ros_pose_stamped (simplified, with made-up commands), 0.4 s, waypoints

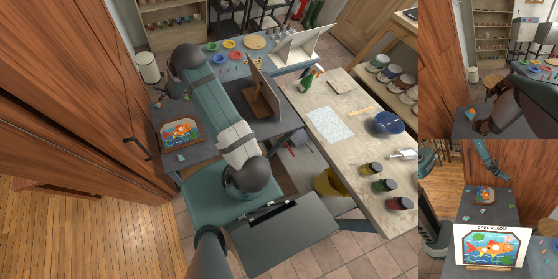R 726 143 193, 29 55 -78, 84 -54 -8, 39, tips 15 10 124, 15 84 125, 6 43 74. Base. Camera -3 149 965, 40 -17 -90, -40 -92 0
pose: {position: {x: 0.7256, y: 0.1430, z: 0.1933}, orientation: {x: -0.835, y: -0.440, z: -0.272, w: 0.189}}
gripper: {position: 0.0385}
thumb: {thumb_x: 0.0152, thumb_y: 0.0101, thumb_z: 0.1243}
index: {index_x: 0.0151, index_y: 0.0838, index_z: 0.1254}
middle: {middle_x: 0.0065, middle_y: 0.0434, middle_z: 0.0742}
base: {forward: 0.0000, left: 0.0000, turn_left: 0.000}

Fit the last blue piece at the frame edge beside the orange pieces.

pose: {position: {x: 0.8102, y: 0.1870, z: 0.1925}, orientation: {x: -0.809, y: -0.458, z: -0.321, w: 0.181}}
gripper: {position: 0.0391}
thumb: {thumb_x: 0.0146, thumb_y: 0.0102, thumb_z: 0.1243}
index: {index_x: 0.0151, index_y: 0.0834, index_z: 0.1254}
middle: {middle_x: 0.0065, middle_y: 0.0434, middle_z: 0.0734}
